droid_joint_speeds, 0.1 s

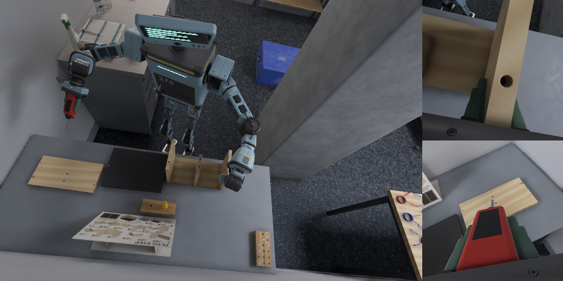R joints 37 67 -7 127 52 -77 37, 494 -396 1122, 76 0 -65, 0 -100 0, 42. L joints 89 55 -85 58 94 -105 -163, 452 501 938, -43 -10 -90, -24 97 0, 18. Torso joints 492. Base. Camera 901 384 2058, -50 -4 -87, -34 93 15

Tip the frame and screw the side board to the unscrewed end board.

[0.02, -0.01, -0.02, 0.00, -0.01, -0.01, 0.00, 0.71, -0.01, -0.01, 0.00, -0.03, 0.00, 0.00, -0.02, 1.00, 0.002, 0.000, 0.000, 0.00]
